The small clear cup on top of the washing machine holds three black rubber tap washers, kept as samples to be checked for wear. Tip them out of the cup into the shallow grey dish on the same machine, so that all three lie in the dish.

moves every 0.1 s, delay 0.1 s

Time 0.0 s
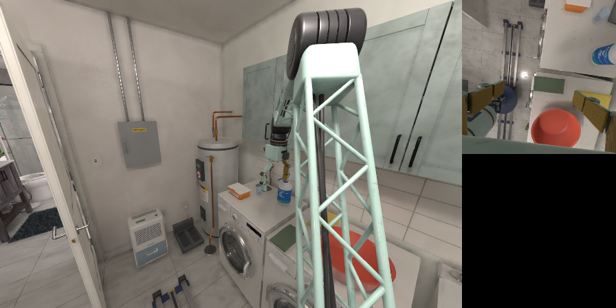C516 R562603452500600500581500559176e545468346

hold
B502500500
B507500500
B514500500
B521500500
B527500500
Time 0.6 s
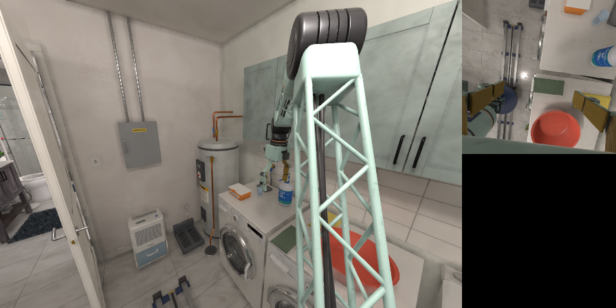C516 R562603452500600500581500559176e545468346

B534500500
B540500500
B546500500
B551500500
B555500500
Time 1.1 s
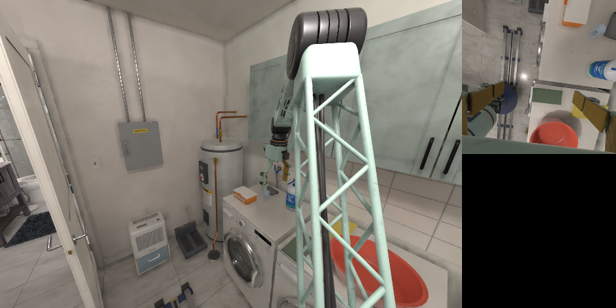C516 R562603452500600500581500559176e545468346

B559500500
B563500500
B566500500
B567500500
B569500499
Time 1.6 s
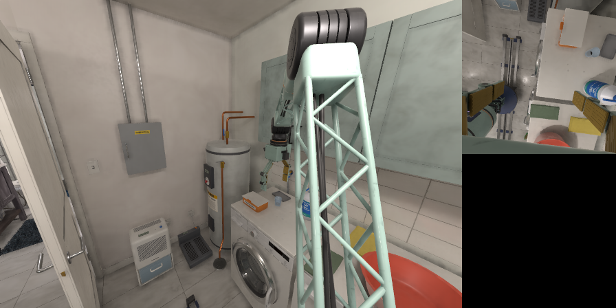C516 R562603452500600500581500559176e545468346

B569500499
B570500500
B569500500
B568500500
B565500500
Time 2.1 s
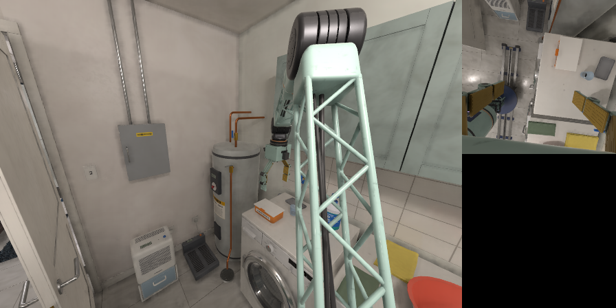C516 R562603452500600500581500559176e545468346

B563500500
B559500500
B555500500
B551500500
B546500500
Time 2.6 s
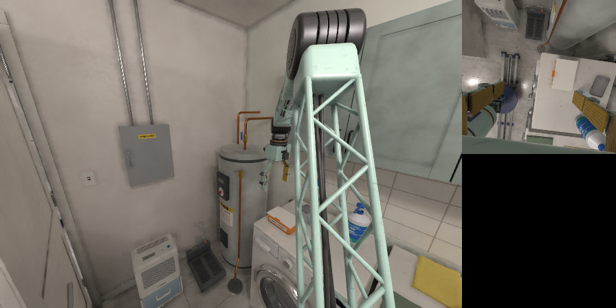C516 R562603452500600500581500559176e545469347

B540500500
B534500500
B527500500
B521500500
B514500500
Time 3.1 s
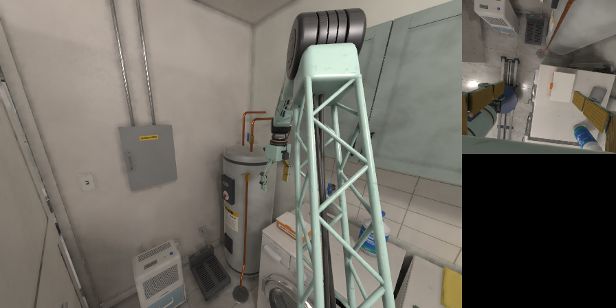C516 R562603452500600500581500559176e545469347

B507500500
hold
hold
hold
hold
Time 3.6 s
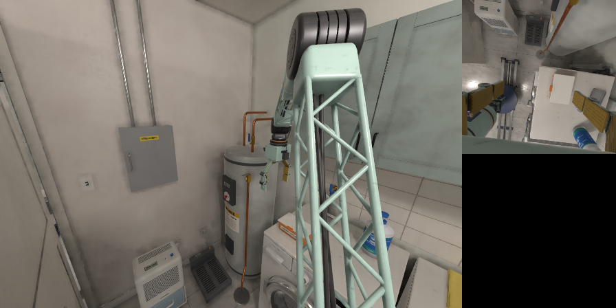C516 R562603452500600500581500559176e545468347

R506506500501504500497
R513512499503508501490
R520518499506512502500
R524521498507514502494
R528522498508516503500
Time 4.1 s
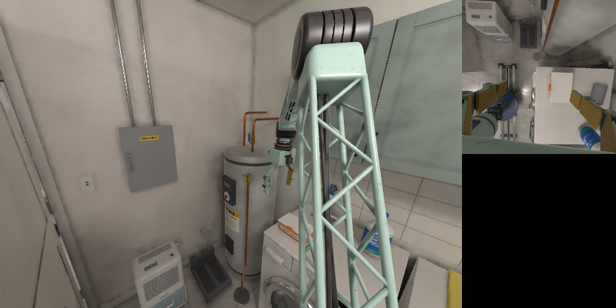C516 R569610452498600506589499545159e549468346

R529523499509517503493
R530522499509518503500
R529521499509518502494
R530520499509517502500
R529519499509517501493
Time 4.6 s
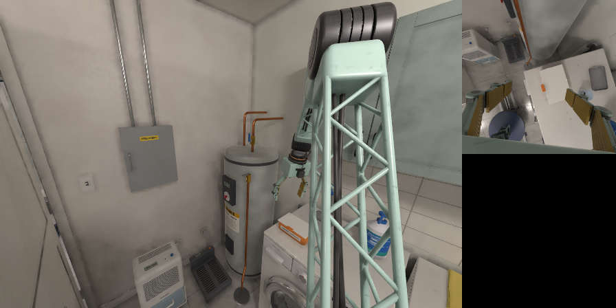C516 R585622451497598522599500514146e558469344

R530519500509518501500
R530519500509518501493
R530518499509518500500
R530518500509518500493
R529518501508518499500
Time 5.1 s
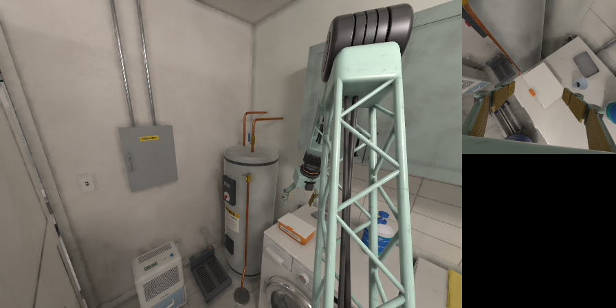C516 R601633451503593537598504481124e565470344

R530517501508518498492
R529517501508518497500
R529518500508518497492
R525516501507516497500
R522515500506514496500
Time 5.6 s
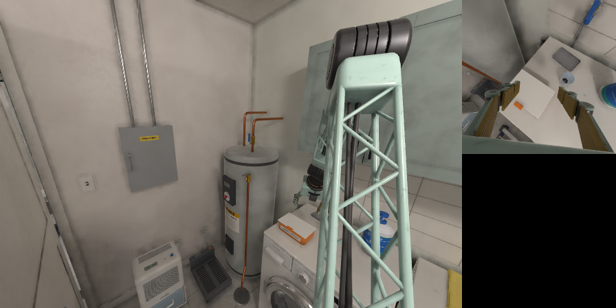C516 R615641452518587545587507452108e569474349

R523516500506514495492
R526519500506516494500
R526521500506518493500
R524521501506518492500
R522521502505518491500
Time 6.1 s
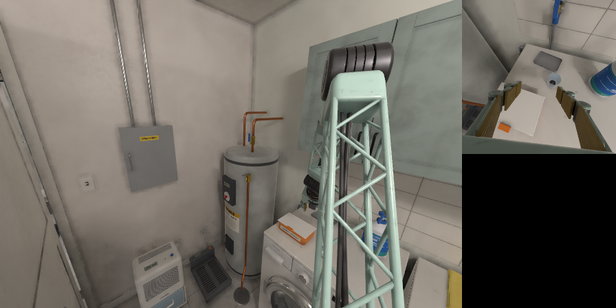C516 R629651453539580546570507429100e572481359

R520521502505518490500
R517521502504517489500
R513520502503515488500
R509518503502513489500
R505514502501510491500
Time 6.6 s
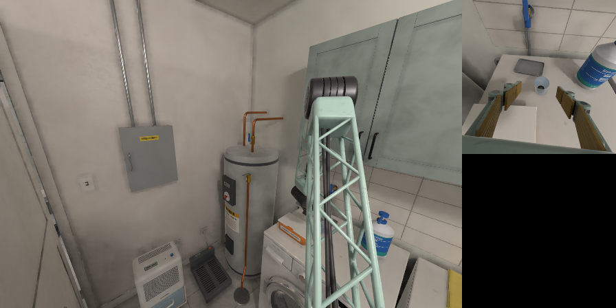C516 R637661454562569537549503413100e569495378

R503509502500507493500
hold
R499501501500501498500
hold
R499501500
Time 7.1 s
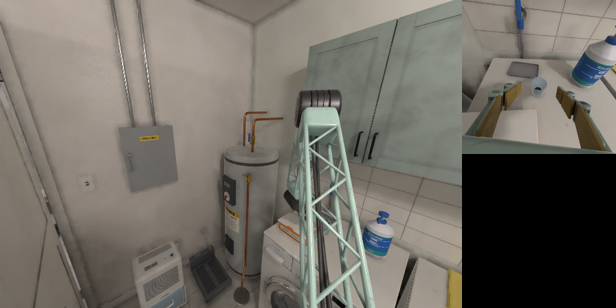C516 R638664454569565533544500410100e567500383

R502504501
R507512503
R513522506
R519530509
R521533511
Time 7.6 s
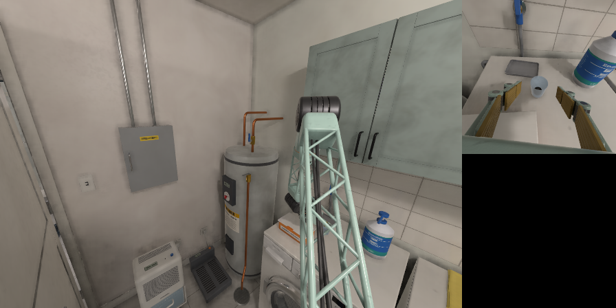C516 R643672456569565533543500410100e572507389

R521530511
R518522509501499500480
R514514506
R509508504
R503503502
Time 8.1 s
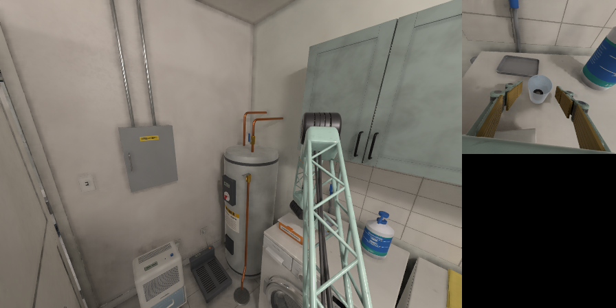C516 R652683460569565533544500410081e579517395

hold
hold
R500500500500500500469
hold
hold
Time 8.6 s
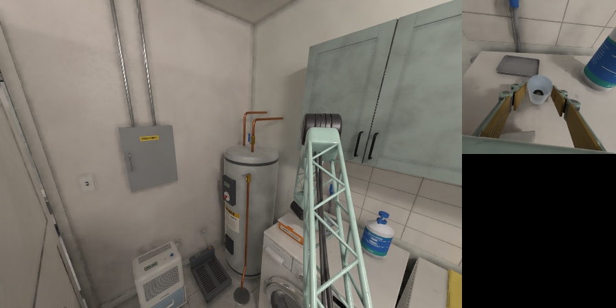C516 R652683460569565533544500410057e580518395

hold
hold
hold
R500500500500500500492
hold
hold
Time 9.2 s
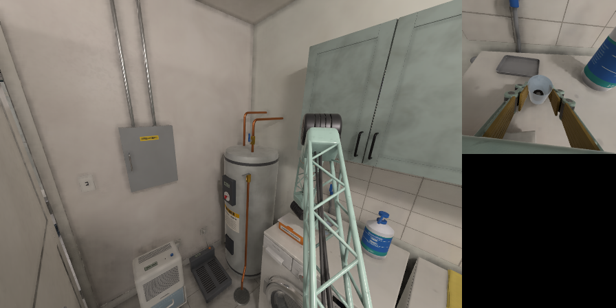C516 R652683461569565533544500410055e580518395

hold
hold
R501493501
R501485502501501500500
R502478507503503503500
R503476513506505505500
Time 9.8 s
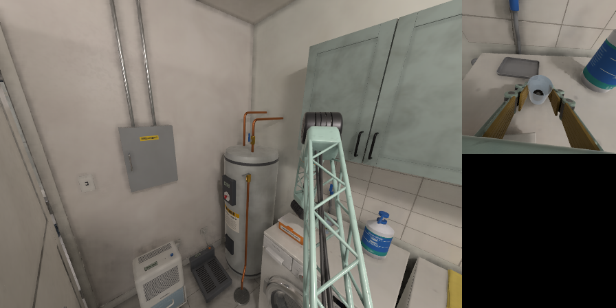C516 R652679461569564534543501410055e579514392

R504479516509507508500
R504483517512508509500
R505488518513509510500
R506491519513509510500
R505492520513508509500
